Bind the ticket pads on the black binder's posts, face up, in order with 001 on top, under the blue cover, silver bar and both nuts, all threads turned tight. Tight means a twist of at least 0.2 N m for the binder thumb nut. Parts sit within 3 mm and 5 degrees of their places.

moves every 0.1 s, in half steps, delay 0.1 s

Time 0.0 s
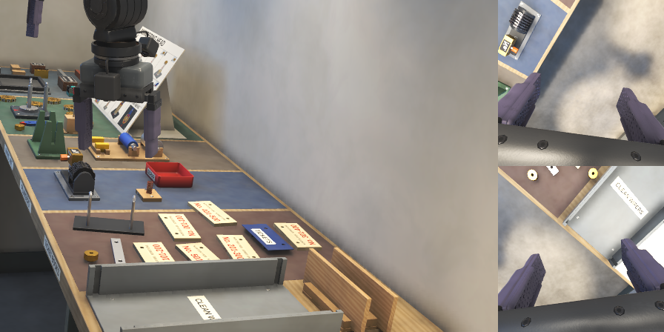C516 R461579525511599507597491478094e389497483 L388558627501599489433492426094e339485694

hold
B505498500
B517495500
B531490500
B543486500
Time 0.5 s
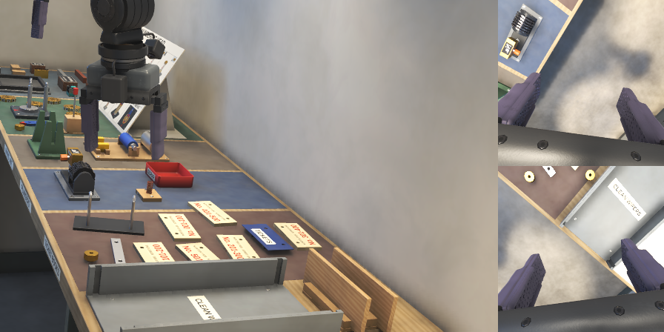C516 R465579526511599507597491478094e392497483 L393558628501599489433492426094e342485694

B549484499
B548485499
B541487500
B528491500
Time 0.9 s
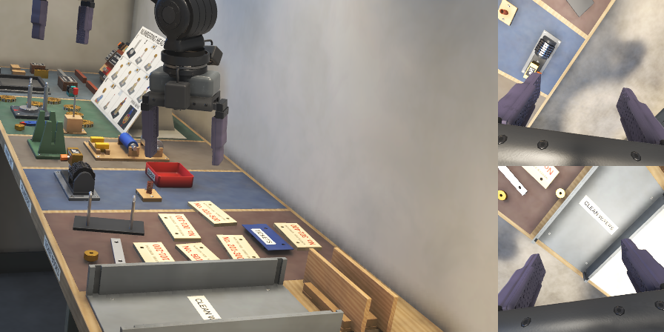C516 R488579528511599507597491477094e413497485 L416558630501599489433493426094e363485696

B513496500
hold
hold
hold
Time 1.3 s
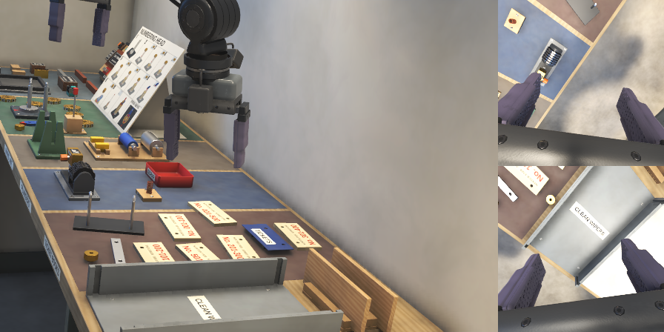C516 R493579528511599507597491477094e422497486 L421558630501599489433492426094e371485697

hold
hold
hold
R500506476508506500472 L502510506492496504460
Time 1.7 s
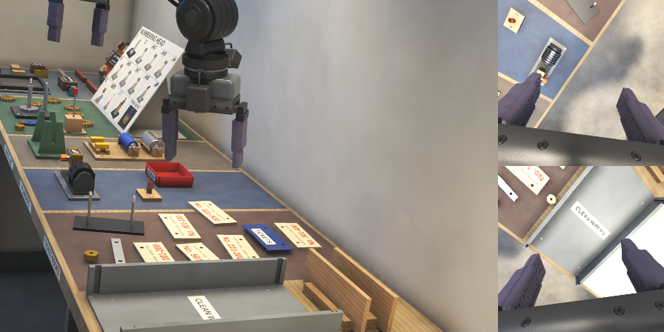C516 R493579528511599507597491477094e421497486 L421558630501599489433492426094e371485697

R499516450516512500500 L504522512484494508460
R495536436522514502500 L506534516478492512460
R493552436528514504500 L508538520474490514500
R489556456534510506500 L510540524472488516460
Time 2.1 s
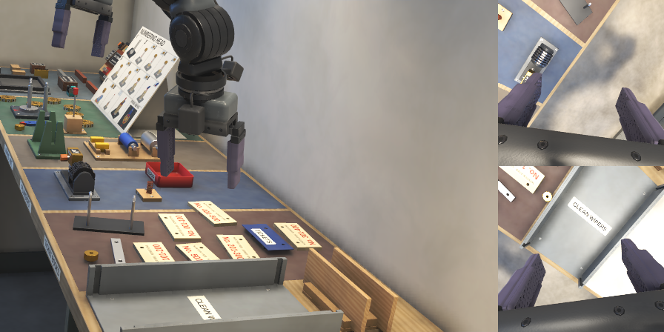C516 R492585517511597520595496468089e417506476 L422564633494597476438478424084e372492705

R488548482534506506500 L510540524472488516460
R490524514532500506500 L510538522472488516460
R493502542532494508500 L510538522472488516460
R495496570532486508500 L512538524472488516460
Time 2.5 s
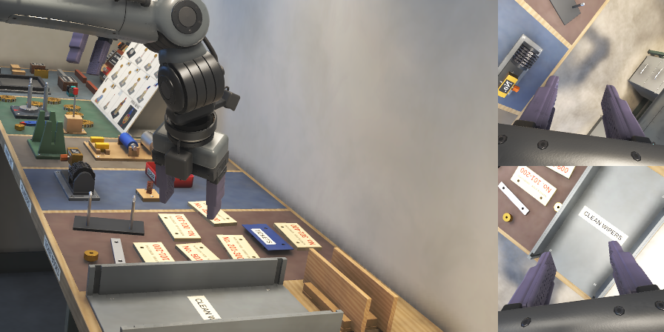C516 R490592516508589544594509466066e412522466 L424573638486588455450454427050e372506717

R497498590528480506500 L512536522472488516460
R497502588520480504500 L510530520476490514471
R497506576514482502500 L508526518480492510500
R499508570512482500500e530486520 L508526516482492510500
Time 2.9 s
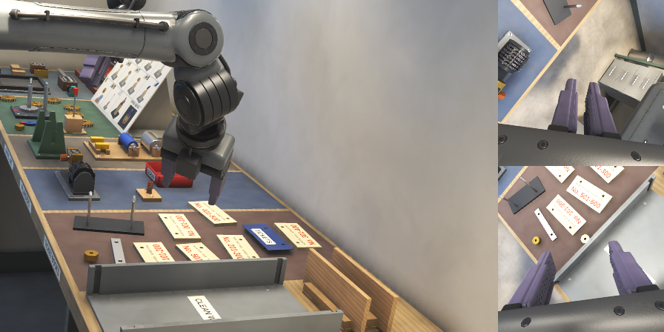C516 R489592534497580560597517482066e418531467 L427580643481576437462435434014e371519724

R501512574510480500500e534466528 L508526516480490512500
R499518580508478498500 L510528518478490512500
R499528584506474496500 L510530522476490512500
R499538588502470494500 L510532522474488514500
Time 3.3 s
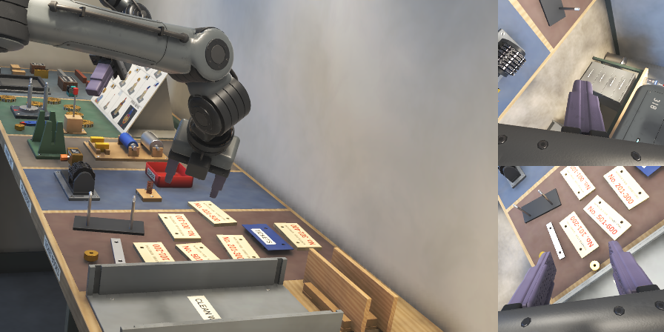C516 R489596551487576564598517500066e427526473 L429586647479563425473422443000e369529728

R501548588500468492500 L512534524472488516500
R503558582496468490500 L514536526472488516500
R507562568492468486500 L512532524476490512500
R511560554490470484500 L508524518480492510500
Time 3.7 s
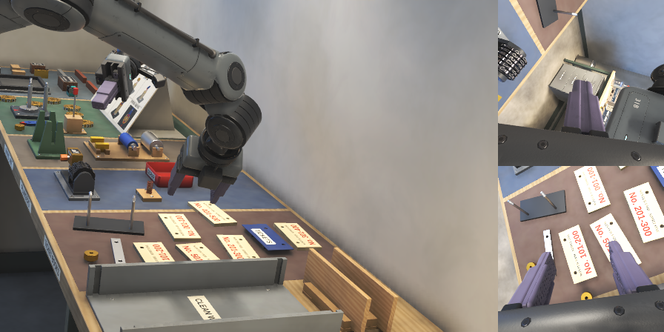C516 R489608570476578558596512524066e442519489 L431594652480543412488410459000e368541731

R517556540488472482500 L506514510486494508500
R524556526486472480500 L504508506
R528552514484478482500 L502504502498498500500
R524542504486484486500
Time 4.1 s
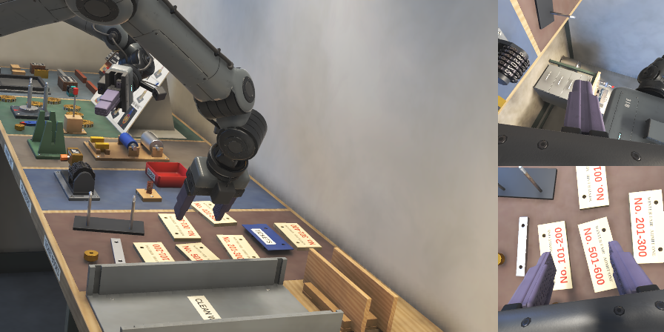C516 R493620578475586544590503544066e453517507 L432597654481535408493406466000e367547732

R516530500492490490500
R510518498496496494500 L500500500
R506508498
R502502498498500498500
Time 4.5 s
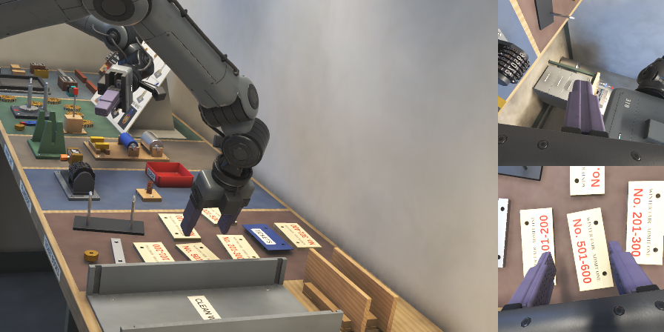C516 R497626578478590538587500549066e456517516 L432597654482534408493406467000e367547732

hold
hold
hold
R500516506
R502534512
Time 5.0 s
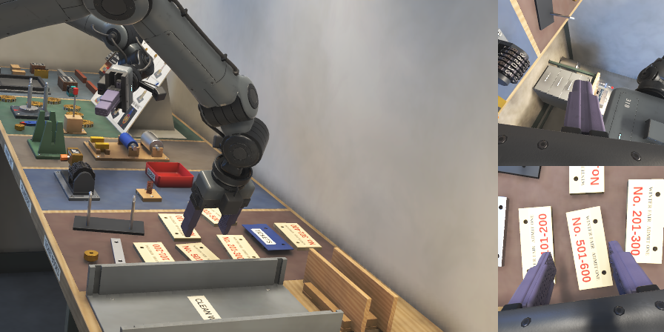C516 R497626578479591537587500549066e457517516 L432597654482534408493406466000e367547732

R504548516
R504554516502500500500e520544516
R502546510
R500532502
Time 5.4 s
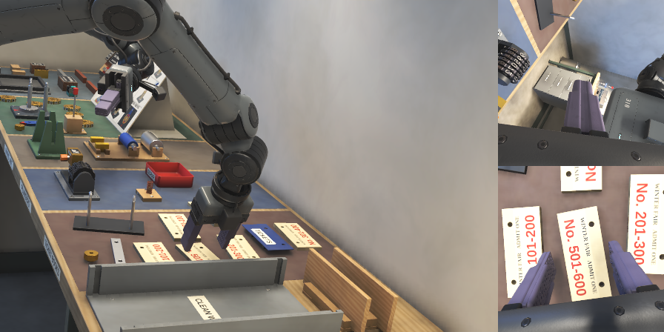C516 R498636581478590537587500550066e460523520 L432597654482534408493406466000e367547732

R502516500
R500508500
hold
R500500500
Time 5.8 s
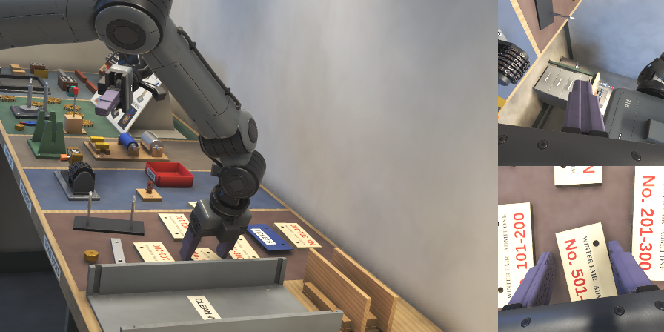C516 R498641581479590538587500549066e461527521 L432597654482534408493406466000e367547732

hold
hold
R512496486496496498500
R524494472492490494500
R528496470492490494500
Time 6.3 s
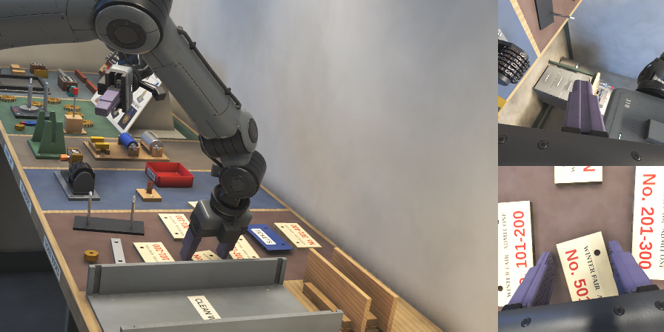C516 R499641580479591536586500550066e461526522 L432597654482534408493406466000e367547732

R524504472492490494500
R516508478492490494500
R508506488492492496500
R504502496494494498500
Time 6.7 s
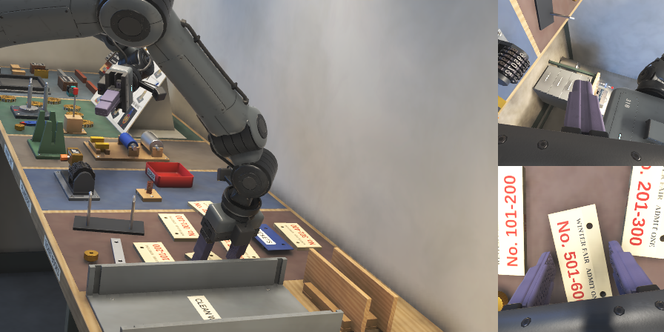C516 R504641574480594529582499557066e462525525 L432597654482534408493406466000e367547732

hold
R500500498500500500500
hold
R500500500500500500460
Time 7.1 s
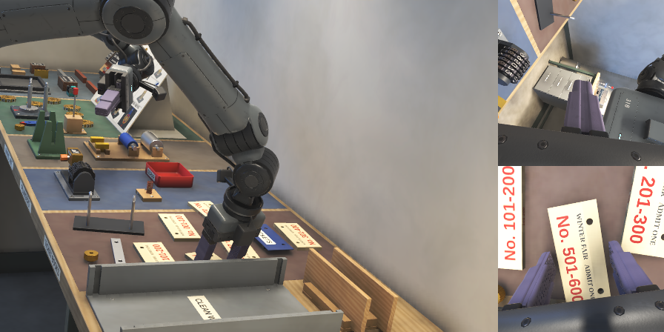C516 R504641573481595526580500559066e462524527 L432597654482534408493406466000e367547732

R500500502500500500460
R500500500500500500460
hold
R500500500500500500460
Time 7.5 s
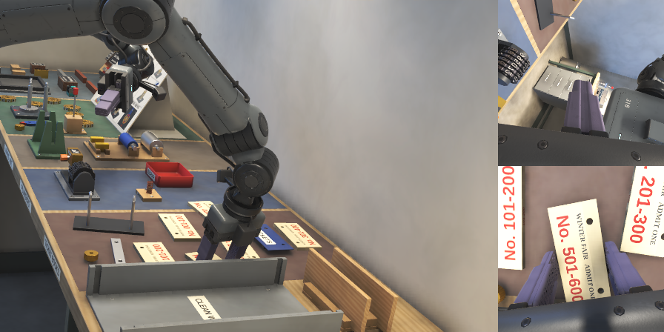C516 R504641573481595526580500559055e462524527 L432597654482534408493406466000e367547732

R500500500500500500490
R500496500500500500490
R498478500500500500490
R494454500500502500500
R482436494500506500500
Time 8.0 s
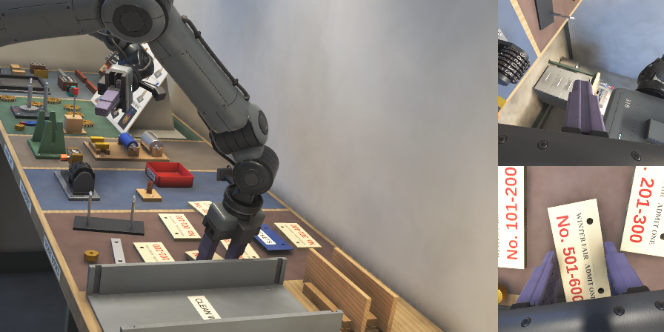C516 R504639573481595526580500559055e461523527 L432597654482534408493406466000e367547732

R462428486500510500500e467452442
R438434479500514500500e457462415
R420446475500516500500e451468413
R412454475500516502500e447474419
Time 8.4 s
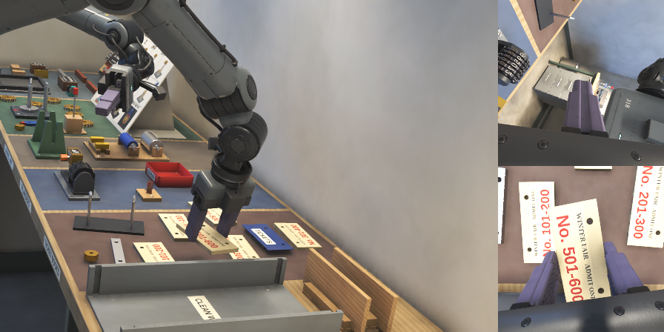C516 R496624571484595528585499553055e454513514 L433597654482534408493406467000e367547732

R412456475500516502500
R412456473500516502500
R416458475498516502500
R434468481498516502500
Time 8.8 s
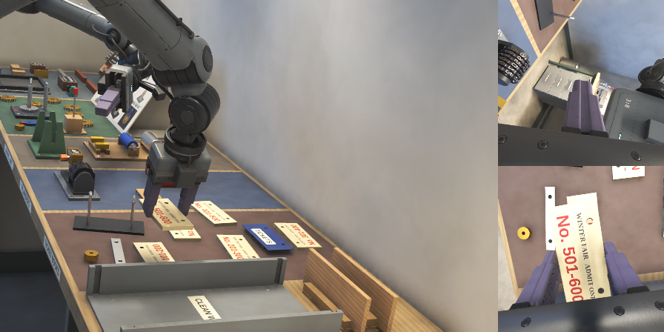C516 R476614565487595530591499542055e441508495 L433597654482534408493406467000e367547732

R458478487500516500500
R478488492500514500500
R488494496500512502500
R496498498
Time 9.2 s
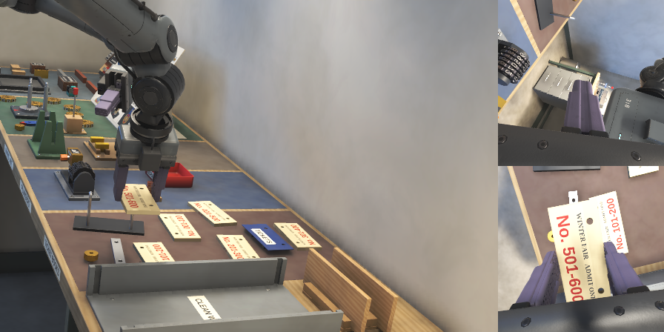C516 R465609562491595531595499531055e432509485 L432597654482534408493406467000e367547732

hold
hold
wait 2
R502498498500502500500
R504496494502504500500
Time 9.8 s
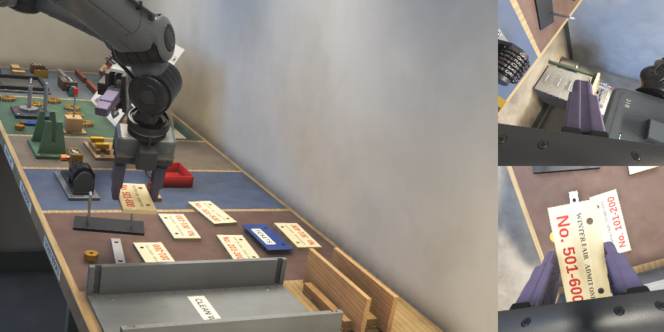C516 R465609561491595531596500528055e431509484 L432597654482534408493406466000e367547732

R508496490502508500500
R510496484502510500500
R512492482502512500500
R514492478502516500500
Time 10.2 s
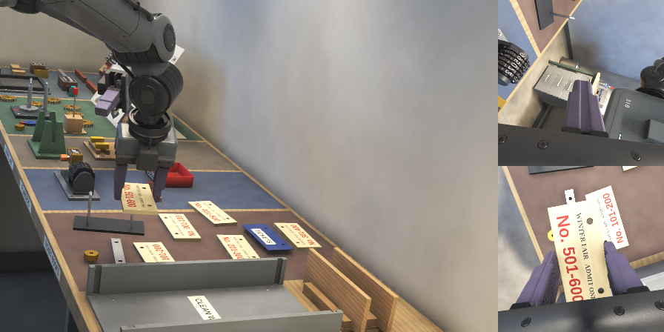C516 R467608559493594533597500523055e429511481 L432597654482534408493406466000e367547732

R516494476502520500500
R516494476504520500500
R514494478504522500500
R514498482506524500500e478542468
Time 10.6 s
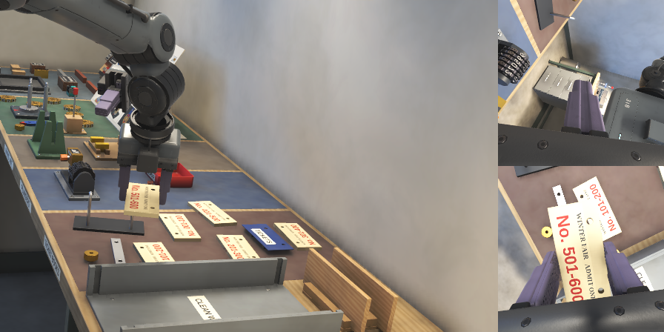C516 R470606554497593536600500509055e424515476 L432597654482534408493406466000e367547732

R512500490506524498500e484564466
R508502498504520498500e492578468
R506504504504514500500e502584478
R504504506504510500500e506592486
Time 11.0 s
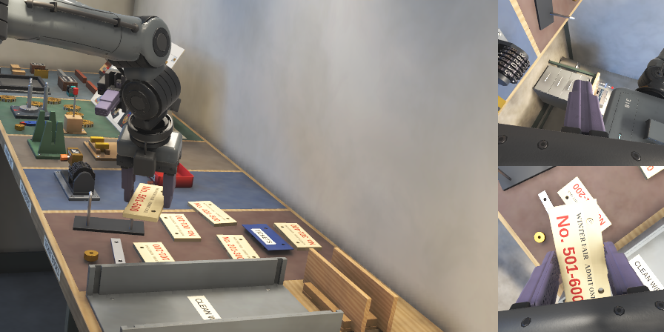C516 R472606552505592540600499492055e421528468 L432597654482534408493406467000e367547732

R502502506502508498500e506582492
R500502508502506500500
R500502510502504500500
R502504512502504500500
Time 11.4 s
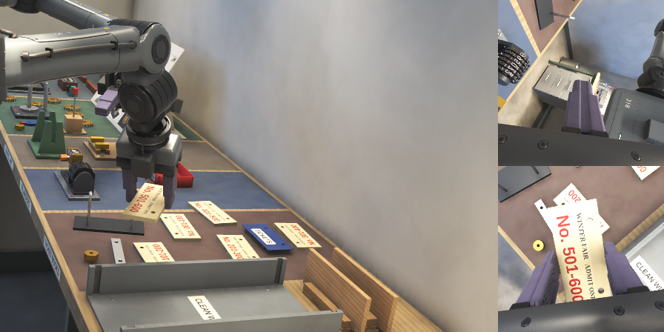C516 R473607553507591542599499485055e422544467 L432597654482534408493406466000e367547732

R502502518504504498500e508524504 Le498500500
R500502524504504498500e508508504 Le500500502
R500500528504504498500e512512506
R500500534504502498500e518518510
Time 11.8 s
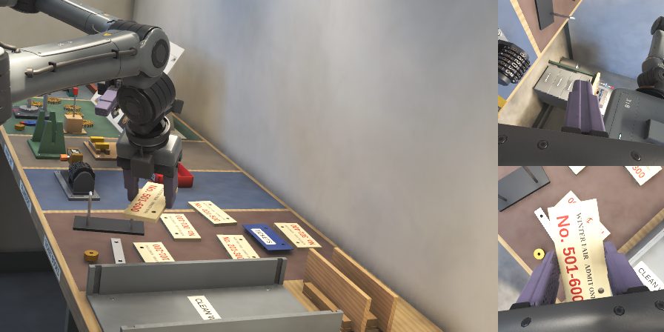C516 R473607557510590544598498482055e424550467 L432597654482534408493406466000e367547732

R498500538504500500500e522514512
R499498542506500500500e524514516
R499494542506498498500e526514518
R497494542504496498500e522510516
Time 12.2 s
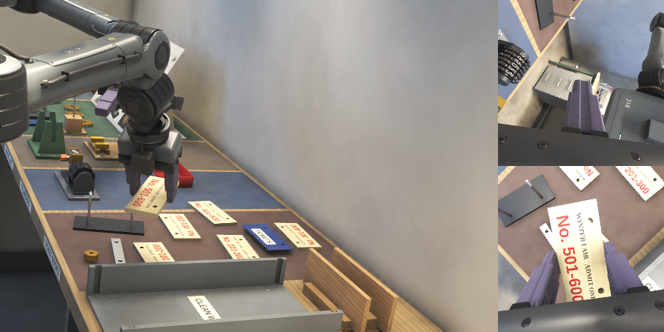C516 R473607566511588547598498481055e428553470 L432597654482534408493406466000e367547732

R497492542504496498500e526506520
R497492542504496498500e524500518
R496492538504496500500e524496518
R498490534504496500500e520496516
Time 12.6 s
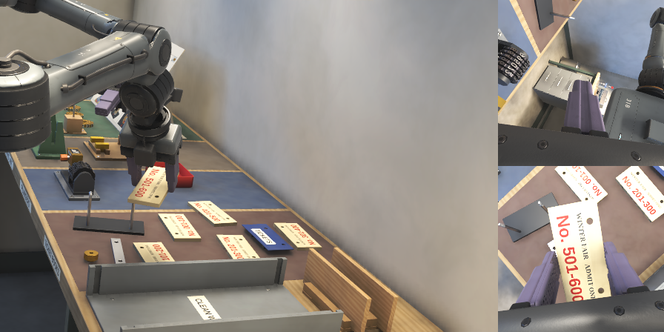C516 R472606575510586549599497484055e434555475 L433597654482534408493406466000e367547732

R498490530504494498500e516498514
R496492526504494498500e514496512
R496494522e512494510
R498494516502498500500
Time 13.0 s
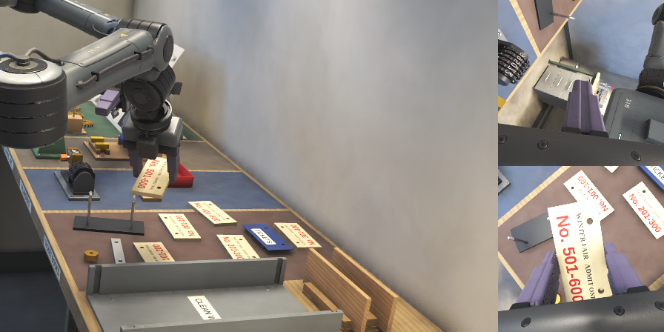C516 R472604582509585552599497488055e438554478 L433597654482534408493406466000e367547732

R500494512502498500500
R500496508
hold
hold
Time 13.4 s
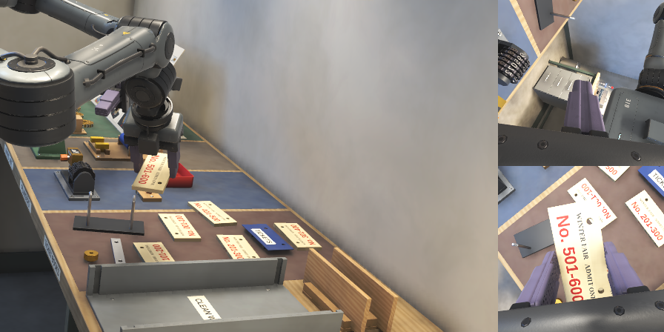C516 R471603585509584553599497489055e440554480 L432597654482534408493406466000e367547732

R496502502496510504500
R492506506492520508500
R490508512490526510500
R486510514490532512500
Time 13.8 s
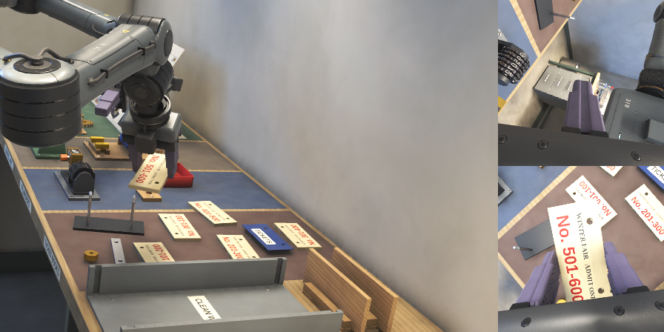C516 R470604586510586549598501479055e444555483 L432597654482534408493406466000e367547732

R482514518488534512500e537492542
R478516522488534510500e539478546
R478514526490536508500e539474550
R476516524490536508500e539470556 Le500500502
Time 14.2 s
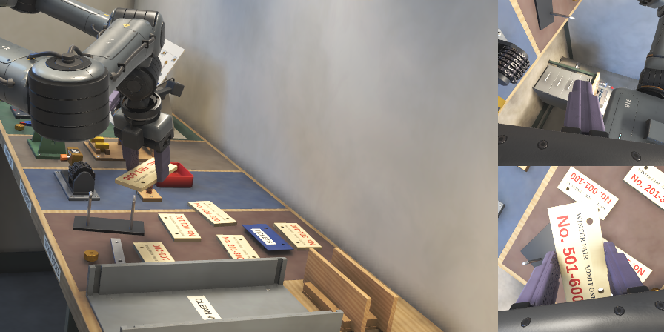C516 R466607590514591539589506454055e452551493 L433597654482534408493406466000e367547732

R476516524490536508500e539464562 Le500500502
R476516524490536506500e535458568
R476514526490536504500e533456572 Le500496500
R474514524492536504500e529456574
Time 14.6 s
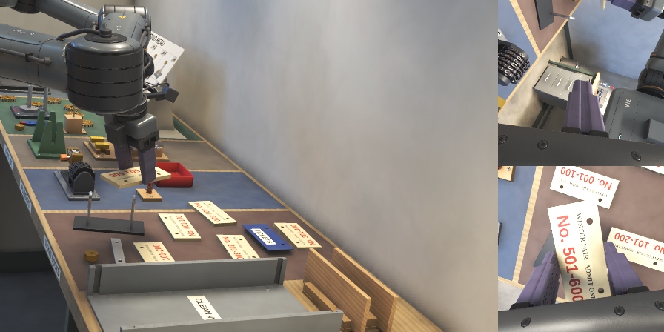C516 R461610595518594528574506434055e458545504 L433597654482534408493406466000e367547732

R476514526492538504500e525450578
R476518524492538502500e519446584
R474516524492536500500e511444592
R476514524494536500500e503444590
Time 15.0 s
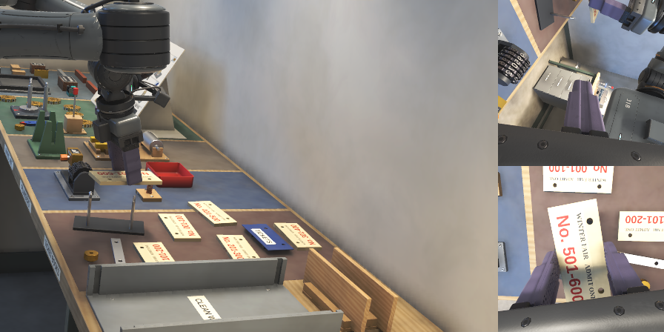C516 R456614601522596517553502415055e463534522 L433597654482534408493406466000e367546732

R480514522494538500500e495446590
R484514516494538498500e489448586
R488514510496532498500e485456570
R494514506496524498500e487470552
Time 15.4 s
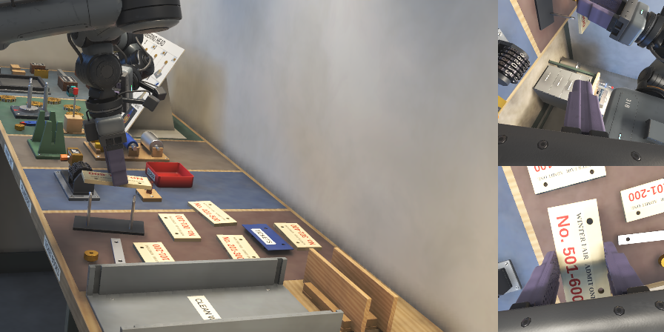C516 R452617605526596505526498404055e463522542 L433597654482534408493406466000e367546732

R496512502e490482532
R498508500e494488512
R500506500500500500500e498494504
R500504500
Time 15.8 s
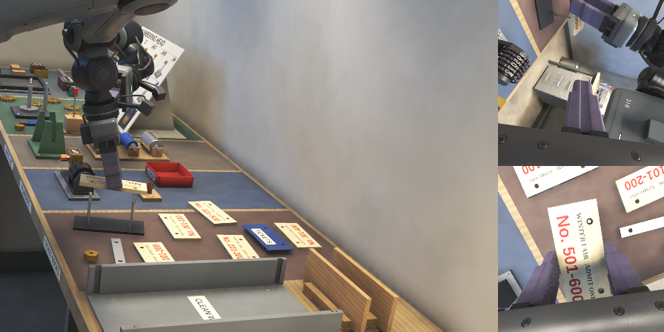C516 R451620606527596500516496401055e460517550 L432597654482534408493406466000e367546732

R500502502
hold
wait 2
R500502500
R500504500
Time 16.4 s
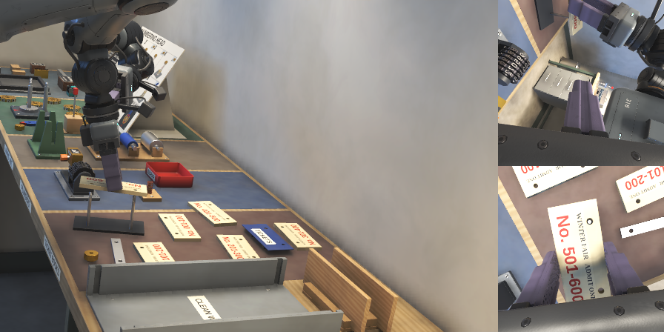C516 R451621606527596500516495401055e460517550 L432597654482534408493406466000e367546732

R498508500502502500500
R498510500
R500514500500500500500
R502516500
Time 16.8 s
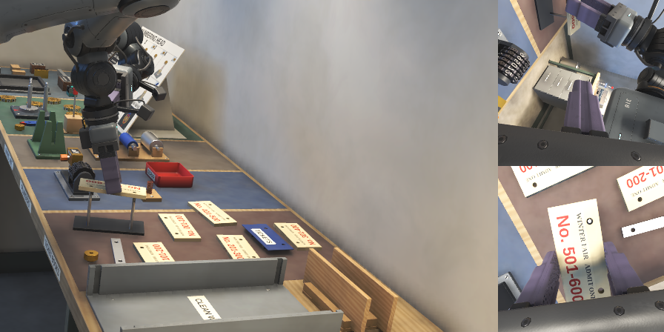C516 R450622606528596501515496401055e461518551 L432597654482534408493406466000e367546732

R500520500
R500522500
R500528500502500498500
R500534500504500496500
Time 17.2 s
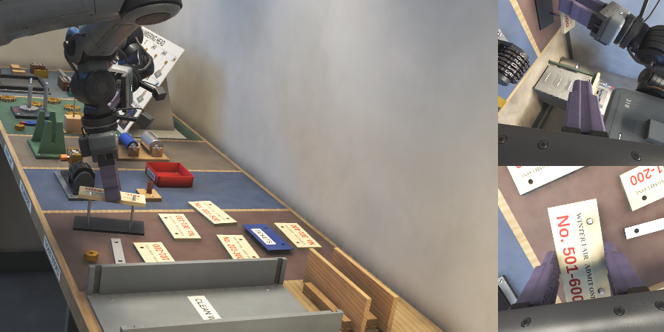C516 R451627606527596500515496401055e462521552 L432597654482534408493406466000e367546732

R500542500504500496500
R498546500504500496500
R498538498504500496500
R500526498504500496500
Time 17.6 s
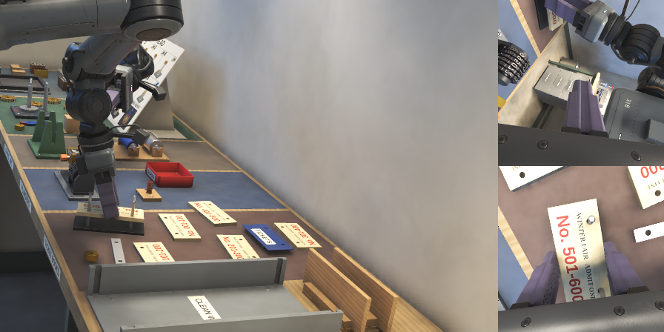C516 R450636606530595503515498401055e463528554 L432597654482534408493406466000e367546732

R500516500504500498500
R500508500
hold
hold
